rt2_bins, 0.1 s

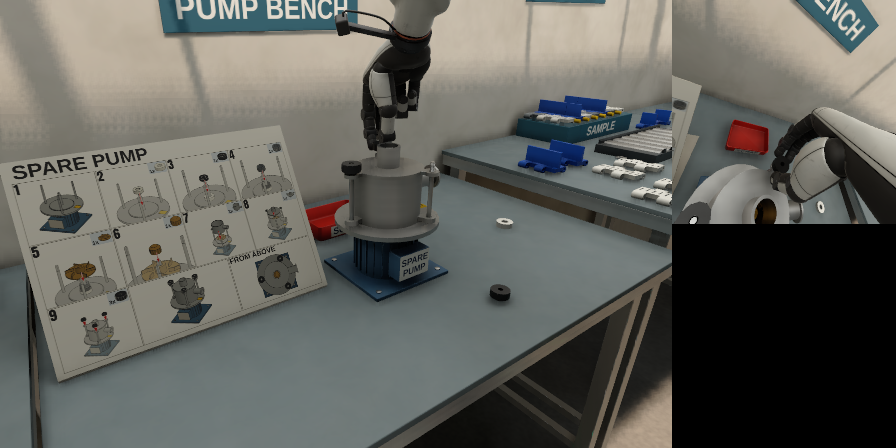R 693 36 227, -1 -1 -100, 77 -64 0, 25, tips 21 43 176, 34 90 178, 9 90 178, -14 57 93, -30 55 83. Base. Camera 215 708 426, 61 -68 -41, -75 -66 -1

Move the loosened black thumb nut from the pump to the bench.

0 128 128 128 128 128 132 237 128 128 128 128 128 128 128 128 128 128 128 127 128 129 127 128 128 128
